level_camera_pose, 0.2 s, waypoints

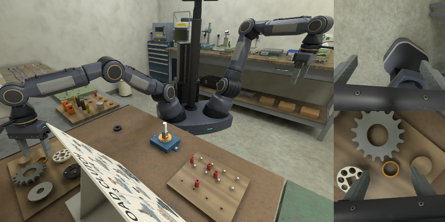R -478 409 423, 0 99 -13, -100 0 2, 70. L 619 242 723, 0 100 0, -79 0 -61, 110. Base. Camera 464, -1 49 87, 100 1 0
R380602356500599487400500502070 L655560431500600500421500439110 B500500500

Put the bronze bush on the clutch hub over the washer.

R380603355499599487400500502070
